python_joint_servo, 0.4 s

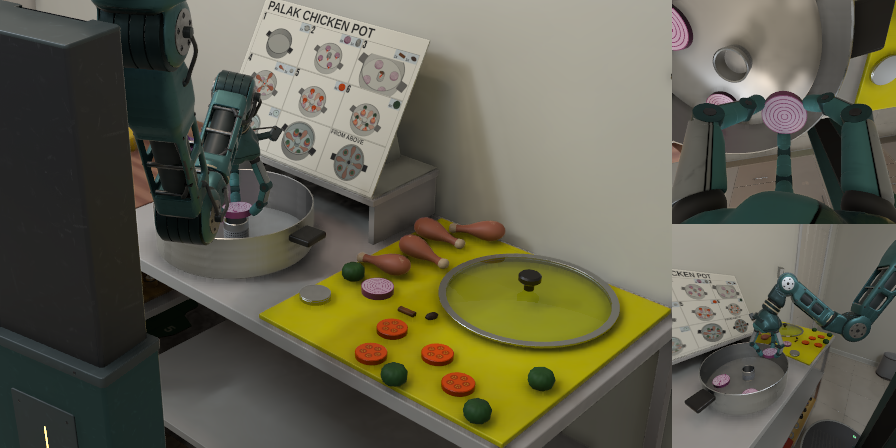R joints -19 13 110 12 -91 162, 447 143 118, -7 -6 -100, -75 -65 10, 51, tips 0 -34 152, 29 17 152, -30 17 152. Torso joints 781. Base. Camera -947 -932 978, 76 47 -46, 53 -85 1
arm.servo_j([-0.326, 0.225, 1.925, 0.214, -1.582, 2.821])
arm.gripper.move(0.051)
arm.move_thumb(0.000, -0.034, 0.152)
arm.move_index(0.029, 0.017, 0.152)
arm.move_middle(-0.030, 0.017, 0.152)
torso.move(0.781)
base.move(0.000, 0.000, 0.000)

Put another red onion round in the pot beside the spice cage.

arm.servo_j([-0.315, 0.144, 1.804, 0.224, -1.387, 2.769])
arm.gripper.move(0.037)
arm.move_thumb(0.000, -0.029, 0.151)
arm.move_index(0.023, 0.012, 0.150)
arm.move_middle(-0.023, 0.011, 0.149)
